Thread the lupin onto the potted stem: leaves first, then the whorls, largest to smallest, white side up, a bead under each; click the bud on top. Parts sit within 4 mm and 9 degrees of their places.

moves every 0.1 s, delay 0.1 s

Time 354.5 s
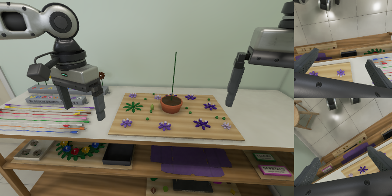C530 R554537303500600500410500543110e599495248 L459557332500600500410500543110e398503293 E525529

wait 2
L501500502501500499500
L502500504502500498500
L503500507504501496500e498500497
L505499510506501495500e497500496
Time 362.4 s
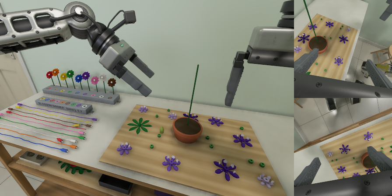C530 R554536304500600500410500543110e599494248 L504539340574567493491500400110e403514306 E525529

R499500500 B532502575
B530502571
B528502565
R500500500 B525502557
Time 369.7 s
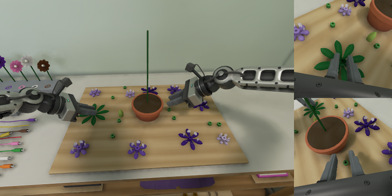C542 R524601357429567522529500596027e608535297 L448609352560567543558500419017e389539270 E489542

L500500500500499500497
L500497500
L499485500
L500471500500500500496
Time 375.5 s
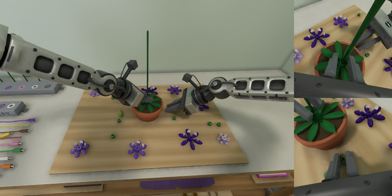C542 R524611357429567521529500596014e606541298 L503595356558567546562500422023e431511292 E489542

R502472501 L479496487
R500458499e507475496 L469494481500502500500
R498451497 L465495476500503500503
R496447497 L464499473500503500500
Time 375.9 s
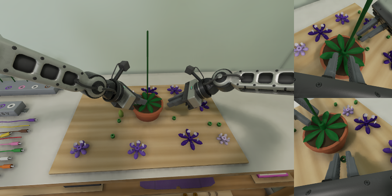C542 R524601357429567522529500596014e608535297 L495593351558567546561500421023e423508289 E489542

R495447497 L466504470500503500500
R494448497 L471509467500504500500
R492448498 L475513464500504500500
R490448498 L480513467500503500500
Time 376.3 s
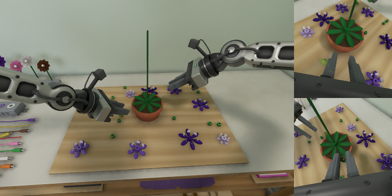C542 R522578356429567522529500596014e611525294 L481594338561567543557501418026e407508281 E489542

R488448499e495478500 L483512474499502500500
R487449499e492476502 L487511483
R486449500 L490510490
R485449500 L495505496500500500500
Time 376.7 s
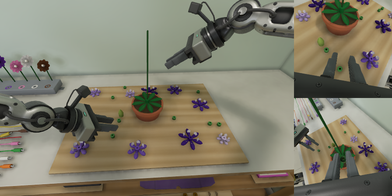C542 R517555355429567522529500596014e609516294 L473599326562567541555500416026e399510275 E489542

R483451499
R482457498 L500500500
R483466498
R485476497
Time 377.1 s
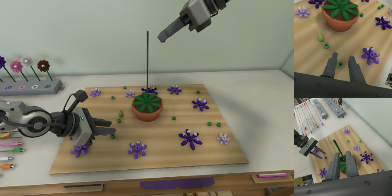C542 R509533355429567521529500596014e602506296 L472601325562567541555500416026e398511275 E489542

R488485497e491488501
R494494498
R498498500
hold
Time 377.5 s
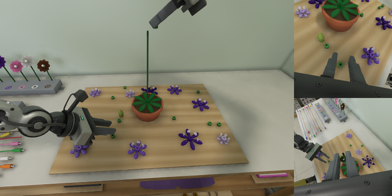C542 R505527353429567522529500596014e599502297 L472601325562567541555500416026e398511275 E489542

hold
R491502502
R483503504
R486504504
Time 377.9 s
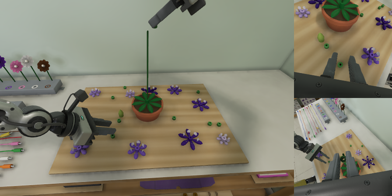C542 R504527354429567522529500596014e598502297 L472601325562567541555500416026e398511275 E489542

R495506502
R501508500
R501511500
R500517500
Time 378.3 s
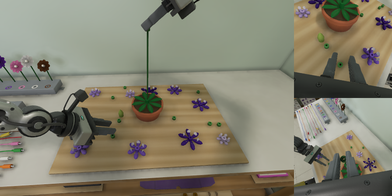C542 R500530355429567521529500596014e596502299 L472601325562567541555500416026e398511275 E489542

R500524500
R500535500
R500546500
R500552501e502516505
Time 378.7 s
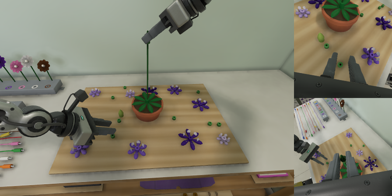C542 R500540355429567521529500596014e597506300 L472601325562567541555500416026e398511275 E489542

R500552500e501515505
R500552500
R500552500
R500553500
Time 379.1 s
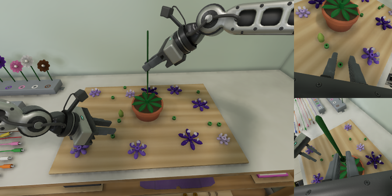C542 R500563355429567521529500596014e598514303 L472601325562567541555500416026e398511275 E489542

R500551500
R501546500
R501538500
R500525500
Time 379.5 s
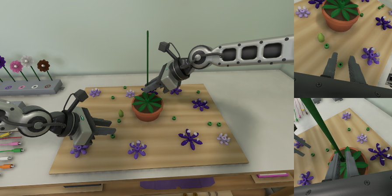C542 R500585355429567521529500596014e596524306 L472601325562567541555500416026e398511275 E489542

R500514500500500500507
hold
hold
hold
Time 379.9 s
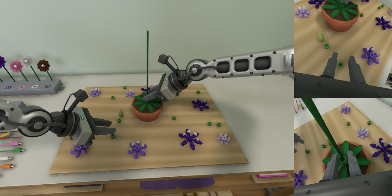C542 R500592355429567521529500596021e596528307 L472601325562567541555500416026e398511275 E489542

R500500500
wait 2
R512497496
R525495493500501499520e519492486
R532493498499507495500e516481486
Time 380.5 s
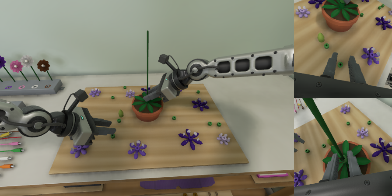C542 R502592354429567521529500596021e597527306 L472601325562567541555500416026e398511275 E489542

R530494506497512491540e507476491
R522497519495514489540e496483500 L500500500
R514501530494515489540e484491510
R507502536494515490540e474491516
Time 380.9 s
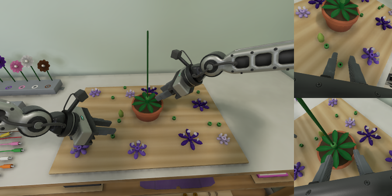C542 R514589357440575528543500591062e601520302 L472601325562567541555500416026e398511275 E489542

R503502537494514490532e468490518
R502503537494514490500e464492518
R501504537493515491500
R500504537492515491500
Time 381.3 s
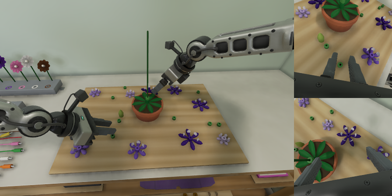C542 R517591375461587531563500577105e584517311 L472601325562567541555500416026e398511275 E489542

R497504535492515491500
R491506521492514492500
R484508507493513494500
R479515501496509496500
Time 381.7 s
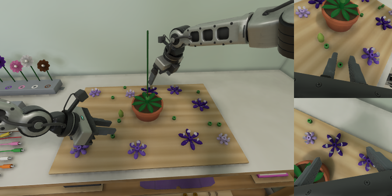C542 R515593386477593527577501564105e569519316 L472601325562567541555500416026e398511275 E489542

R476521502
R481520503
R487514504
R494507502
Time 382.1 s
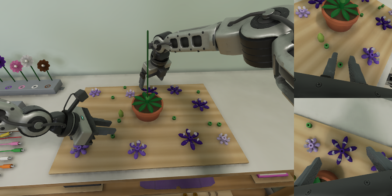C542 R506600387482595525582500557105e557525318 L472601325562567541555500416026e398511275 E489542

hold
hold
hold
R501512501500500500497
